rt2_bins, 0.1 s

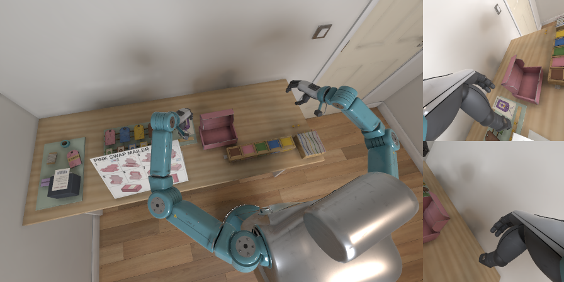R 569 -197 415, 29 11 -95, 89 33 31, 55, tips 15 12 124, 21 82 125, 4 82 126. L 574 318 357, 0 0 -100, -79 61 0, 78, tips 15 -1 125, 21 -93 125, 4 -93 125. Base. Camera 128 334 1151, 39 -13 -91, -26 -97 2

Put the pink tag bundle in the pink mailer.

0 128 128 128 128 128 128 107 128 128 128 128 128 128 128 128 128 128 128 128 128 128 128 48 128 128 128 128 128 128 128 128 128 124 150 124
